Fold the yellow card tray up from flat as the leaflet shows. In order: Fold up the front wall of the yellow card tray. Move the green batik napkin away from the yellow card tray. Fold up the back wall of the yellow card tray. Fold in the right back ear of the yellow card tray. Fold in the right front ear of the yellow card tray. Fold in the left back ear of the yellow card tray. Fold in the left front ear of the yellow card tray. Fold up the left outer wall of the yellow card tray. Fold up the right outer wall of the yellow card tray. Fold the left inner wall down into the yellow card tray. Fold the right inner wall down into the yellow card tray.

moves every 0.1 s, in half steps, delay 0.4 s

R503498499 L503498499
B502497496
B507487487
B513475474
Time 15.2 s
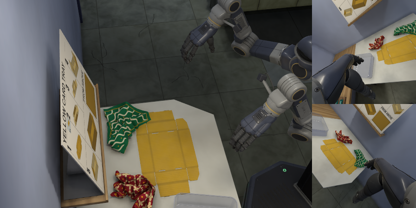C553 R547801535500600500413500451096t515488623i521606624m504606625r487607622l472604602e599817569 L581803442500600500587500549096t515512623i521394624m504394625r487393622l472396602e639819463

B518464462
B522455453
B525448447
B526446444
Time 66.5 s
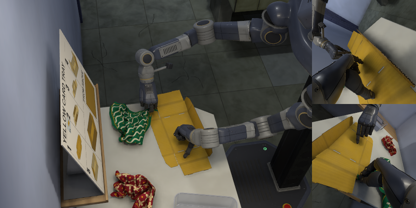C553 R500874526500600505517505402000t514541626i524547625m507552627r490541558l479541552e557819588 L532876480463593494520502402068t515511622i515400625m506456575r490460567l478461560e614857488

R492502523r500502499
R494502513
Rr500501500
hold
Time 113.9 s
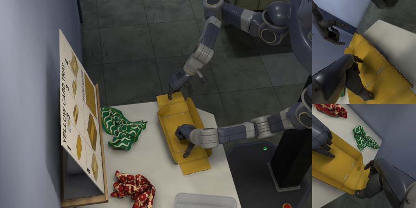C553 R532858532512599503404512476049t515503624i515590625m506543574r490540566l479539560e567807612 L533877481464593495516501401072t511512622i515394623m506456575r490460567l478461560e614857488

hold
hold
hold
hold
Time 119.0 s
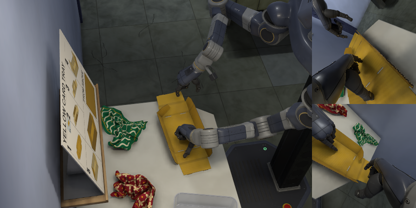C553 R539859536510599502403510477049t515503624i515590625m506543574r490540566l479539560e574808618 L533877481463593495516501401072t511513621i515394623m506456575r490460567l478461560e613857488

R497540498e506514499
R494528498e501506498
R478516493e493502493
R462510489
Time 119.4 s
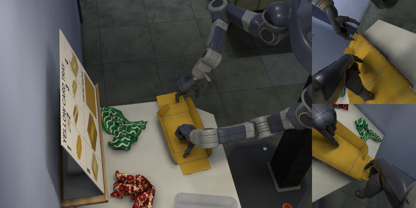C553 R539872536511599502403511478049t515503624i515590625m506543574r490540566l479539560e576816618 L533877481463593495516501401072t512513621i515394623m506456575r490460567l478461560e613857488

R449508491503498488500
R448504492505498482500i500506500
R454500489504502486500i500511500
R467498488501506496500i500512500
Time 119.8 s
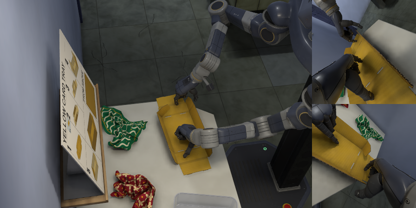C553 R536875535510600502403510478046t515503624i515585625m506543574r490540566l479539560e574816616 L533877481463593495516501401072t511513621i515394623m506456575r490460567l478461560e613857488

R479494489497508512500t500501500i500511499e496502495
R488488492496510528500i500507499e508508505 Li506514504
R494484494496510536500t500502500i500501500e515516510
R497484493495508537500t500507500i500492501m500500499r500500499l500500499e516520508
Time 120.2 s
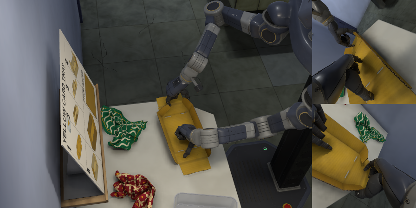C553 R528874533518598504404518479048t515503624i515587626m506543574r490540566l479539560e569814612 L533877481463593495516501401072t511513621i515394623m506456575r490460567l478461560e613857488

R499486490496506536500t501511500i500486501m500500497r500500497l500500497
R502486487496506536500t502515500i501483501l501500497
R501486484496502536500t501495500i500502500m500500502r500500501l500500501
R503488478495494533500t500489500m500500503l500500502
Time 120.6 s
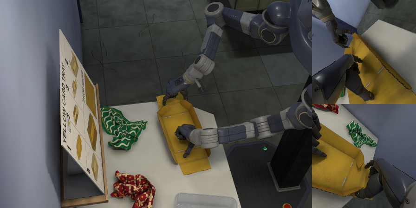C553 R526871532497600500401497485051t514504624i515595625m506543574r490540566l479539560e570816612 L533877481463593495516501401072t512513621i515394623m506456575r490460567l478461560e613857488

R503492466496482521500t500486499e503502499
R502498453499470509500t501491499e492484502
R502502449500464500500e486474503
R506504451501462496500e484470502
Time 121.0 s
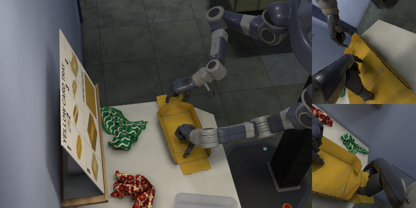C553 R526867529470595497405470488038t515511625i515584626m506543573r490540564l479539558e574822613 L533877481463593495516501401072t512513621i515394623m506456575r490460567l478461560e613857488

R514506452502464494500e481466497
R517506456503464492500t501501500
R493498488505464492500t501502501
R467482521505466492500t501503501
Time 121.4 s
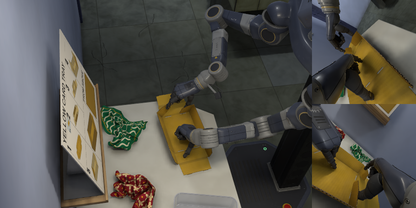C553 R527866519466593488412464468053t515499624i515590626m506543574r490540566l479539559e572820612 L533877481463593495516501401072t512513621i515394623m506456575r490460567l478461560e613857488

R468450524507470490500t500503501e496368521
R482424510509472487500t500503500e494354498
R493438496507480490500e496394488
R496474495
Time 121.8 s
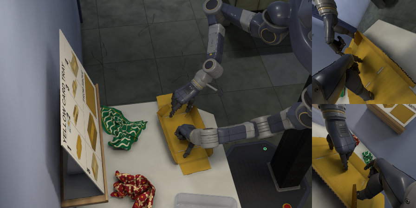C553 R528866514475595483423470444052t515500624i515590626m506543574r490540566l479539559e569809613 L533877481463593495516501401072t512512621i515394623m506456575r490460567l478461560e614857488

R497498498
Li506515504
hold
hold
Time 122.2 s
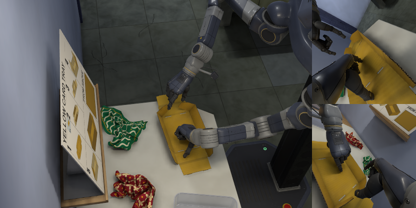C553 R526853516484597484432478430049t516503625i515590626m506543574r490540566l479539559e568782614 L533877481463593495516501401072t512512622i515394623m506456575r490460567l478461560e613857488

hold
R496504499
hold
hold
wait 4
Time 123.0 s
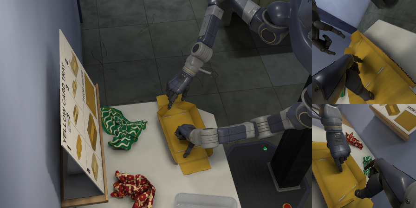C553 R526853516484597484432478430049t516503624i515590626m506543574r490540566l479539559e568782614 L533877481463593495516501401072t512513621i515394623m506456575r490460567l478461560e614857488

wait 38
Li505515504
hold
hold
hold
R508522481509488494500
R518540469516474486500
R512550470520470484500
R502554482519474486500e465456425
R497562491511480490500e473518464
R496570495507486493500e479552489
R497562498
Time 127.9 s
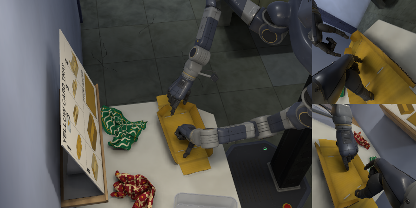C553 R529859513492599490440487421049t516503624i515590626m506543574r490540566l479539559e564776608 L533877481463593495516501401072t512513621i515394623m506456575r490460567l478461560e614857488

R498548499
R498534499
R496526499
R498534503t500502500
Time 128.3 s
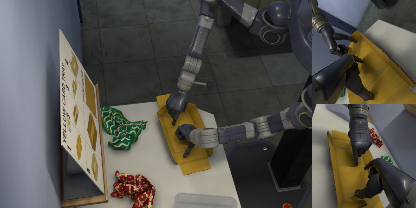C553 R529872511499600498451498413049t516503624i515590626m506543574r490540566l479539559e557776597 L533877481463593495516501401072t512513621i515394623m506456575r490460567l478461560e613857488

R497540505t501504501 L498538492
R497542508t501505501 L498502492i506515504
R496542509t502506501i501501500 L498458492494496491500t508490505i503517505
Rt502507501i501502500 L501444496497484493500t499487503i500511502
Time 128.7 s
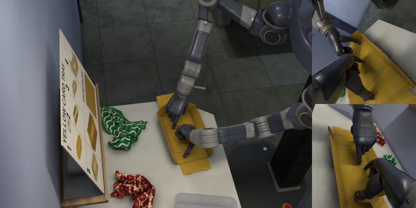C553 R529876510499600499451499413052t514500624i515590626m506543574r490540566l479539559e556781596 L533877481463593495516501401072t511512621i515394623m506456575r490460567l478461560e613857488

Rt502509501 L505452503500472493500t494490501i496500498e496484524
Rt502510501i501504499 L508466505503468492500t496491499i497502498
Rt502511501i501504500 L506472502504466493500t498495501i499502500m500500498r500499498l501499499
L503476495505464492500t499507499i499496499m500500499r500499499l501500500
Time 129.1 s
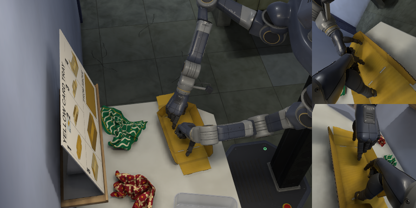C553 R529876510499600499451498413053t514498624i515588625m506543574r490540566l479539559e556781596 L533871480467594493518499402060t521507624i519408628m506456575r490460567l478461560e611856489

Rt503512501 L498478492505466492500t500501499i500500499
L495484485504466493500t500500498i500497498m500500501
Rt502513501i500503500 L493490481504466493500t500499499i500501499e496490514
Rt502514501 L491494480505466492500t500499499i500501500e495488516
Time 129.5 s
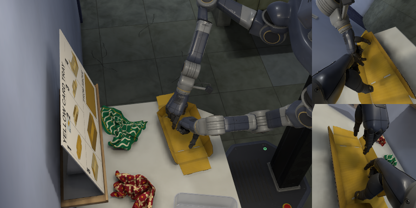C553 R529876510500600499451499413052t514499624i515589625m506543574r490540566l479539559e556780595 L536864481474596488542500409049t515497626i515409627m506456574r490460566l479461559e611853493

Ri500503500 L491498480505466492500t500490501i500513501m500500499l500500499e495490511
Rt503515501 L490500479504466493500t500499500i500501500m501500500l500499500e496492509
L490500479504466493500t500501500
Rt503516501 L489500481504466493500t500504499m500500501
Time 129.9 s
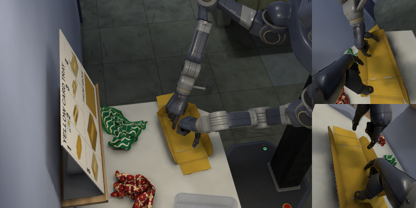C553 R529876510500600499451499413052t514500624i515590625m506543574r490540566l479539559e556780596 L536860478483598486564500423051t515499625i515408625m506456574r490459566l479461560e610852496

L489500481505466492500
Rt503517501 L489500481505466492500l500501500
L487500480503466492500
Rt504518501 L486500481503466492500
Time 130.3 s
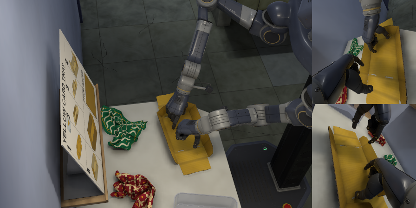C553 R529876510500600499451499413052t514500624i515590625m506543574r490540566l479539559e556780596 L535859473492599486582499442048t515496625i515411625m507456574r490459566l479460560e609850498

Rt504519502 L485498483504466493500e489482514
L486498481504466493500
Rt504520501 L484498480504466493500
L484500480504466493500
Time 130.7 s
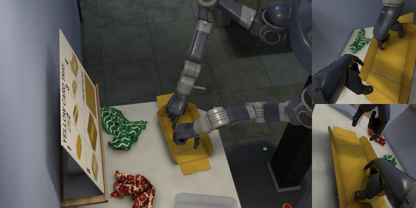C553 R529876510500600499451499413052t514500624i515590625m506543574r490540566l479539559e556780596 L533859470501599489594495465049t515497624i515410625m506456575r490459566l479461560e608847500

L483500482505466492500
Rt504520500i501502501 L481498481505468492500
Rt504520500 L479498481504468493500
Rt504521500 L480498480504466493500
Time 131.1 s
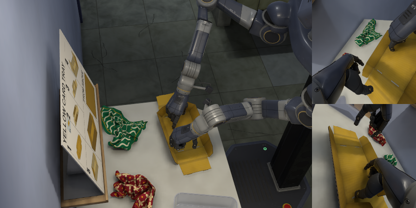C553 R529876511500600500451500413051t514501625i515591625m506543574r490540566l479539559e556780595 L531858466508599494599491490049t515497624i515410625m506456575r490459566l479461560e605844502

L481500481504466493500e480476506
Ri500501500 L487502487503478495500
L493502493
Rt504521499 L495502497
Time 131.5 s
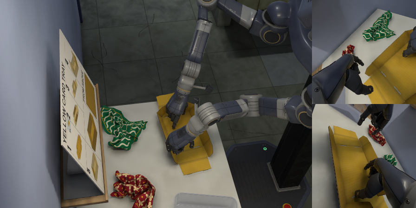C553 R529876511500600499451499413050t515502625i515591626m506543574r490540566l479539559e556780596 L528857463514599501598486515049t515497624i515410625m506456575r490459566l479461560e600840503

Ri500500499
hold
Rt504522499
Ri500499500 L495504497
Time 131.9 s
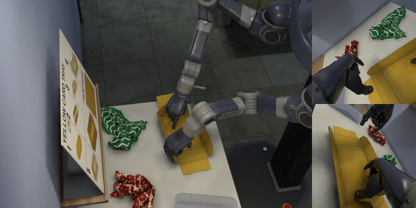C553 R529876511500600499451499413050t515502625i515591626m506543574r490540566l479539559e556780596 L526856461517598505595483527049t515497624i515410625m506456575r490459566l479461560e597836503

L493506496
Ri500498501
Rt504523500 L495506497
Ri500497501
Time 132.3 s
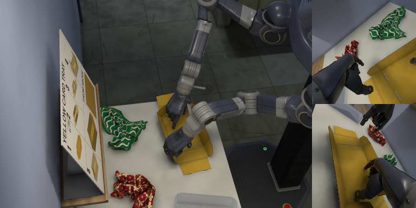C553 R529876511500600500451500413051t515502624i515592625m506543574r490540566l479539559e556780595 L526856461517598505595483527049t515497624i515410625m506456575r490459566l479461560e597836504

hold
Rt505523500i501497501 L497506498
Rt505524500 L496532495
Ri501496501 L494560494
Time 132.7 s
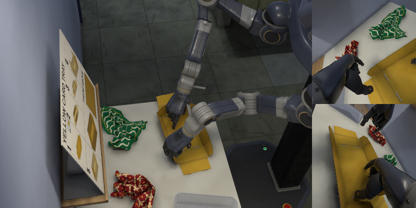C553 R529876511500600500451500413051t515502624i515592625m506543574r490540566l479539559e556780595 L526857461517599505595483527049t515497624i515410625m506456575r490459566l479461560e597836503

Ri500496501 L496572495
Rt505525500 L501566498
L531536504e540526505
Ri500496500 L564504511e555524514
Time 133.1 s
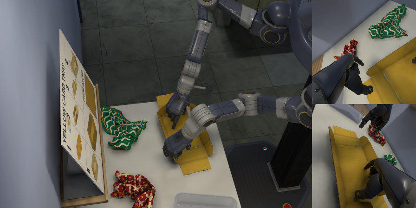C553 R529876511500600499451499413051t515502624i515592625m506543574r490540566l479539559e556780596 L526861461517598505595483527049t515497624i515410625m506456575r490459566l479461560e598838503

L563488520
L543486526
Rt505526499 L523490531i500501500
L510494535
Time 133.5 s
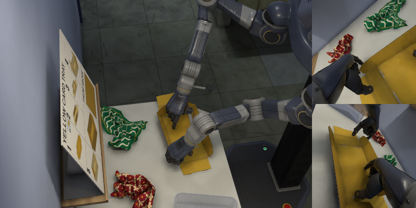C553 R529876511500600499451499413051t515501624i515591626m506543574r490540566l479539559e556780596 L531871461517599505595483527049t515497624i515410625m506456575r490459566l479461560e605844502

Ri500495500 L503498535
L497500534
Rt506526499i501494501 L490500534
L487502535
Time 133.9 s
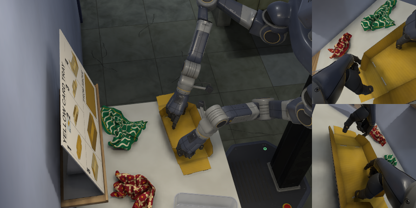C553 R529876511500600500451500413051t515502624i515591625m506543574r490540566l479539559e556780595 L540868468516599505595483527049t515497624i515409625m506456575r490459566l479461560e614847504

L482504536
Ri500493501 L478506531e498488513
Rt505525499 L499496502
L525484466500502500500
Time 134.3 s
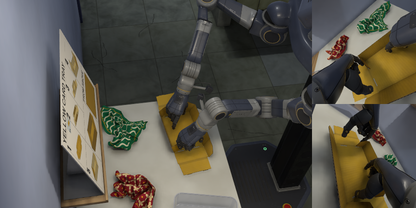C553 R529876511500600500451500413051t515502624i515592625m506543574r490540566l479539559e555780595 L539867476517599505595483527049t515497624i515410625m506456575r490459566l479461560e618847506

L500478448502512508500
Ri500492501 L456478447501522517500
L441478452499526523500
Rt506524500i501492501 L458480458501528524500
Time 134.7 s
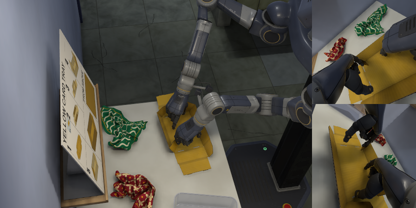C553 R529876511500600500451500413051t515502624i515592625m506543574r490540566l479539559e556780595 L539866479517599505595483527049t515497624i515410625m506456575r490459566l479461560e618845508

Ri501492501 L512486482501528524500e523524484
L566490509501528524500e577546484
L590492523501528524500e609558468
Rt505525500 L592494524500526522500e620558447
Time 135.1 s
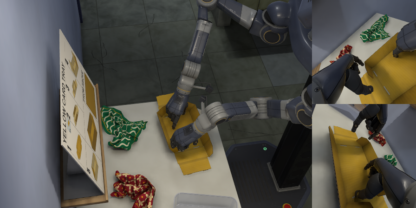C553 R529876511500600499451499413051t515501624i515591625m506543574r490540566l479539559e556780596 L532861469504600503599496511049t515497624i515410625m506456575r490459566l479461560e612846505

L575504520501522517500e614540450
L555514514501518513500e598514478
L543520511502516511500e575476542
L532544506500510507500e553440591
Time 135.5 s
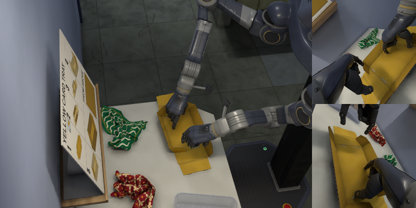C553 R529876511500600499451499413051t515501624i515591626m506543574r490540566l479539559e556780596 L545858471485599504598515490049t515497624i515410625m506456575r490459566l479461560e625855500

L513578502e528428597
L479568491e472450565
L440526475e418494516
Rt505524500 L425496475e414518485
